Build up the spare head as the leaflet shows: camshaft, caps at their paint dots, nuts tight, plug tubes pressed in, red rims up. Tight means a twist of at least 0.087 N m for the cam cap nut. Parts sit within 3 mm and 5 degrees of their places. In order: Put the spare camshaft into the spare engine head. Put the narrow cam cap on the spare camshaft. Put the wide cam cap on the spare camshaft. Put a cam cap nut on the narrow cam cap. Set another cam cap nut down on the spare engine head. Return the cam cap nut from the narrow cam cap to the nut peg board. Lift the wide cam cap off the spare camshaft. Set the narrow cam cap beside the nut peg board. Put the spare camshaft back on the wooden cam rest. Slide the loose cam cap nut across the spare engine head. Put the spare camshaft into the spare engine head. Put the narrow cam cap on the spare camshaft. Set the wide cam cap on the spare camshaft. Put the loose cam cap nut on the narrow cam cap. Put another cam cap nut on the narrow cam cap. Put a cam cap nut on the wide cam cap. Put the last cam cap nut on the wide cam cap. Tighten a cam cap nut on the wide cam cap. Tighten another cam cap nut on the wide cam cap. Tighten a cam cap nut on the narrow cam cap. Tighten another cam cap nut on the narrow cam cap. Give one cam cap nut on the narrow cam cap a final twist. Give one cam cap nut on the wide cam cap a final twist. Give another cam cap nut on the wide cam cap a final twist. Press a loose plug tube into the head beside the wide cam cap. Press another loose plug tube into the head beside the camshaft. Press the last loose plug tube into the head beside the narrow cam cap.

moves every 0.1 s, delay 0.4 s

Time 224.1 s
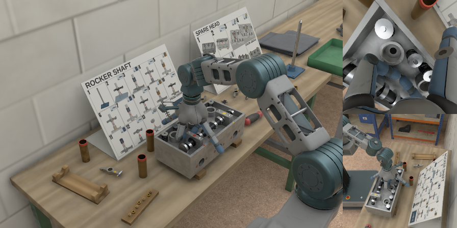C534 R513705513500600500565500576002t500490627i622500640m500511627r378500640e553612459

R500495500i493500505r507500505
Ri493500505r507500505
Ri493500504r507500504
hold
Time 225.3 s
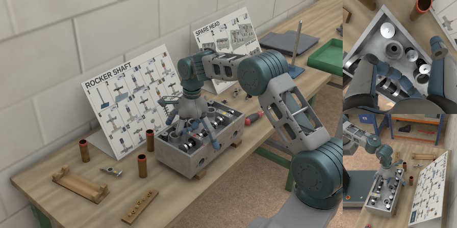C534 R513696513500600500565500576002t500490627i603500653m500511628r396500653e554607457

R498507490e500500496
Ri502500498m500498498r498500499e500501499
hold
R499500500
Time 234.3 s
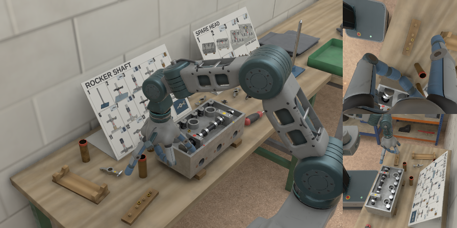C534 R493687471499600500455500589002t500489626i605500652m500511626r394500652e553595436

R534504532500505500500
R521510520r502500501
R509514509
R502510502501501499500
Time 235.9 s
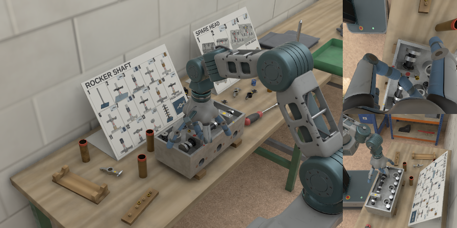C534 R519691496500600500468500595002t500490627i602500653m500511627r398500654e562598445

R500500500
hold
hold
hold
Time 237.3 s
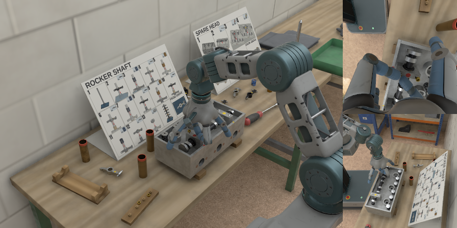C534 R519692496500600500468500595005t500488627i602500653m500512627r398500654e562598445

Ri511500492r490500492
Ri508500494r491500492
Rr493500494
Ri504500497
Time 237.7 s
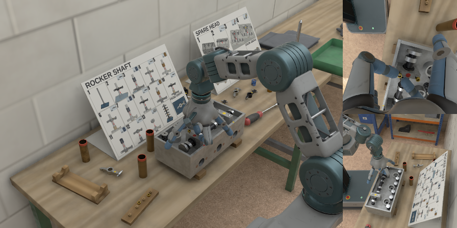C534 R519692496500600500468500595015t500483627i612500647m500517627r386500647e562598445

Ri504500497
hold
R498491498501499500500i503500498
R495480496502497501500t500499500m500501500
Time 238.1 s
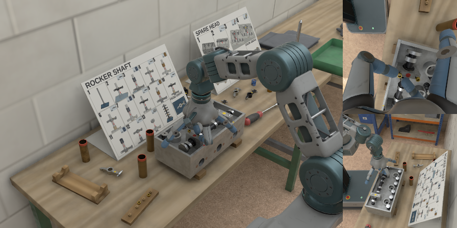C534 R519692496500600500468500595017t500482628i621500641m500518627r377500639e562598445

R483480485506488502500
R468490472512477504500
R458497463513470504500
R454499460510467501500
R453500461505466498500
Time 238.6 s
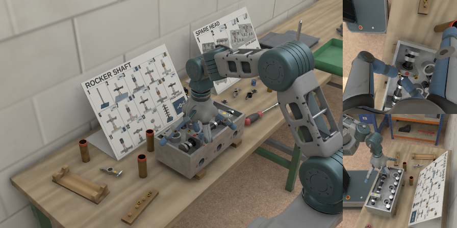C534 R518687495498600503465497594018t500482628i624500638m500518627r377500638e563595441

R452501462500467495500e474506496
R454505463494468493500
R457512466490470491500
R467529476491478492500
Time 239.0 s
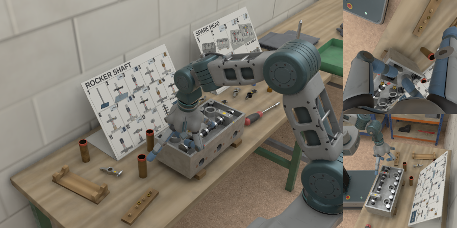C534 R500686479490598516428482567018t500481628i624500638m500519628r377500638e559592431

R482547487494488495500
R494554495497495498500
R499552499e483522508
R501542500e489520505
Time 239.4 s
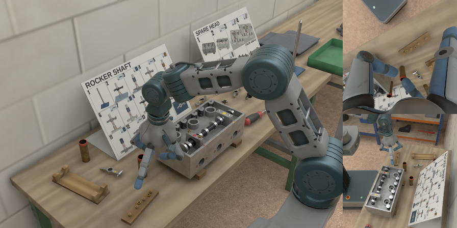C534 R480692462498600502404498526019t500481628i624500638m500519628r377500638e542598435

R501529500
R501516501
hold
hold
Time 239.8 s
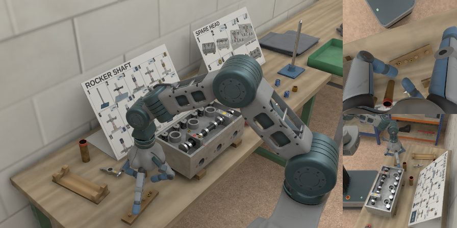C534 R479713461501600500402501521019t500481628i624500638m500519628r377500638e533607438

hold
R499505500500498500500
R499510501500496500500
R499513501500496500500
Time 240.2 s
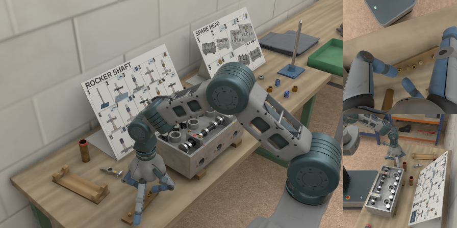C534 R479717461500600500402500522019t500481628i624500638m500519628r377500638e532609439

R499513501501497501500
R499513500
R500511500500499500500
R500506500
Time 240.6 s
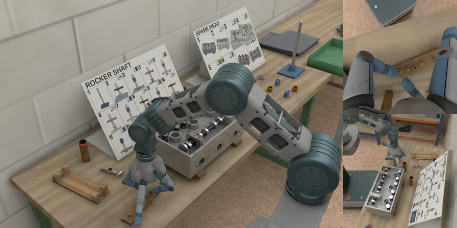C534 R478720461500600500402500518019t500481628i624500638m500519628r377500638e531610440

hold
R500501500
Rt500505500m500495500
hold
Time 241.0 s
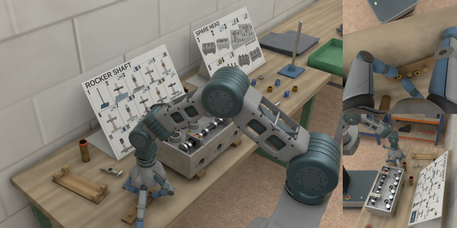C534 R478725461500600500401500516018t500482627i624500638m500519627r377500638e529612440

hold
Rt500504501m500496501
Rt500504501m500496501
Rt500504501m500496501
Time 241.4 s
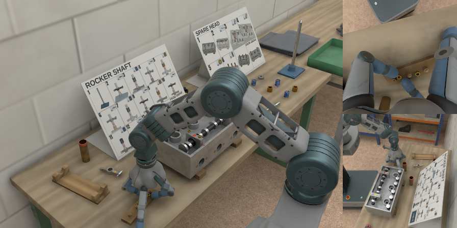C534 R478725461500600500401500516011t500485627i624500638m500515627r377500638e529612440

Rt500499500m500500499
Rt500500498i498500502m500498497r503500502
Rt500501498i494500505r505500505
R500494500i493500506r507500505
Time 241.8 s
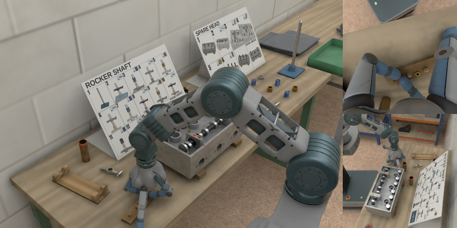C534 R478725461500600500401500516003t500489628i624500638m500512628r377500638e529612440

R500481500i493500506m500499500r507500505
R500466501i493500505m500499500r507500505
R501452504i493500505r505500504
R504446509i494500504m500498499r504500503e521480495
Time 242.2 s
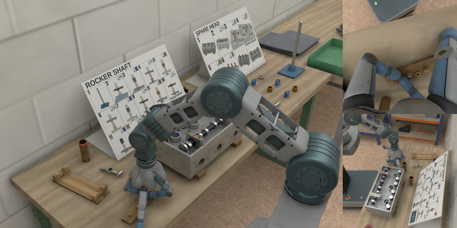C534 R478723461500600500401500516002t500489626i619500643m500511626r382500643e529612440

R506445515500501500500i493500505r506500504
R510447522i493500505r507500504
R514452530500502499500i494500504m500498498
R520461537t500501499i498500501r505500503
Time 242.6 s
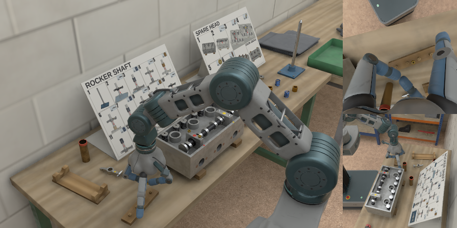C534 R479703464499600500401499516002t500490626i612500648m500511626r388500647e536603438

R525470542500502499500
R529479546500502500500i499500500r503500502
R532487547500502500500i498500501r503500502e514505517
R535493547500502499500i497500501
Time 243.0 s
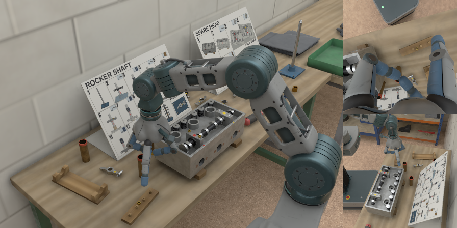C534 R486684477499600500402499518002t500489626i606500652m500511626r395500651e544597440

R537497545500502499500i497500501
R538499544
R540500543501501500500
R542502540501502500500
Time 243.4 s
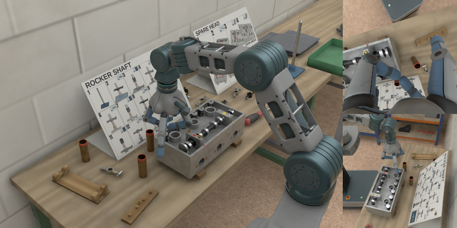C534 R498679495500600500402500521002t500489626i604500653m500511626r397500653e550599447

R543503538e516512518
R544505537
R546507536500501500500
R542511533500502500500
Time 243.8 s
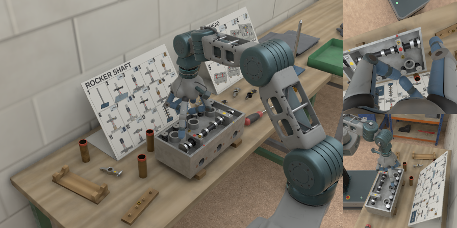C534 R517679516500600500403500523002t500489626i602500653m500511626r398500653e555601456

R535515527
R524518518
R510519508
R501515501
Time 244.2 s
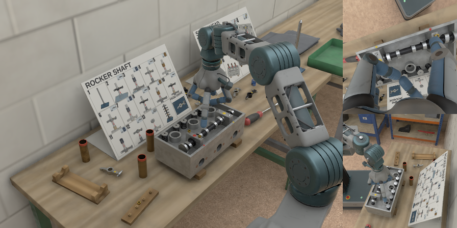C534 R533682530499600499403500524002t500489626i602500653m500511626r398500653e562607465

R499507499
hold
hold
hold
